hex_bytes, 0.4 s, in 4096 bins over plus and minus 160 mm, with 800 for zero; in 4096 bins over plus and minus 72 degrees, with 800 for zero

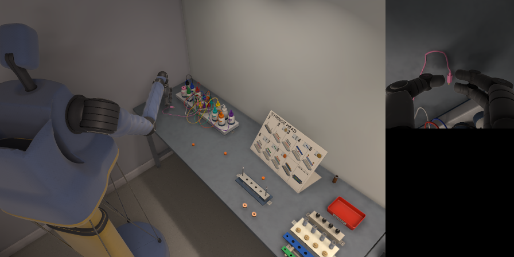R -336 1352 1677, 1 100 1, 3 -1 100, 18, tips 0 -21 158, 15 20 160, -15 19 160. Base. Camera 1402, -7 70 71, 99 10 0

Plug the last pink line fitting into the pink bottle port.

7E580382280980E833E0F800800800800800800800800800800800800
